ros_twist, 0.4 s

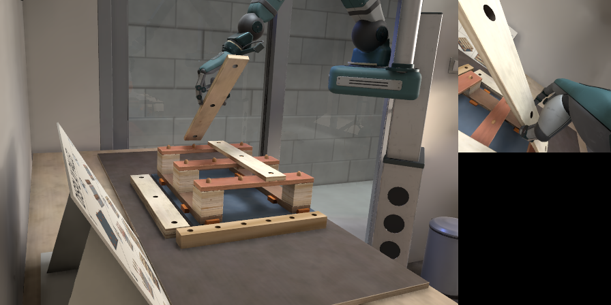R 406 437 275, -5 7 -100, 73 68 1, 32, tips 15 14 124, 16 79 126, 7 44 63. Base. Camera -112 1488 414, 39 -89 -24, -91 -41 5

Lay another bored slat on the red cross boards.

twist: {linear: {x: -0.009, y: 0.008, z: -0.057}, angular: {x: 0.01, y: -0.01, z: 0.01}}
gripper: {position: 0.018}
thumb: {thumb_x: 0.000, thumb_y: 0.000, thumb_z: 0.000}
index: {index_x: 0.000, index_y: 0.000, index_z: 0.000}
middle: {middle_x: 0.000, middle_y: 0.000, middle_z: 0.000}
cmd_vel: {linear: {x: 0.000, y: 0.000}, angular: {z: 0.000}}
